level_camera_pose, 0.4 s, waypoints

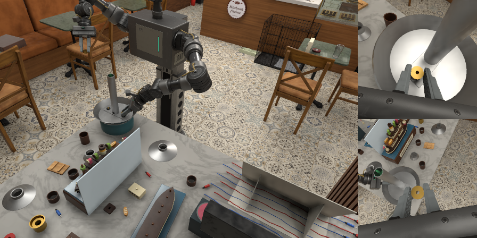R -469 594 1258, 5 79 -61, -100 0 -9, 24. L -269 909 1129, -72 69 0, 0 0 100, 24. Base. Camera 1036, 3 64 77, 100 -5 0
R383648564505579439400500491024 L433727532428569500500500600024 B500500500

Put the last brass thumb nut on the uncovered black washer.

R383648564505579439400500491015 L433728532428570500500500600015
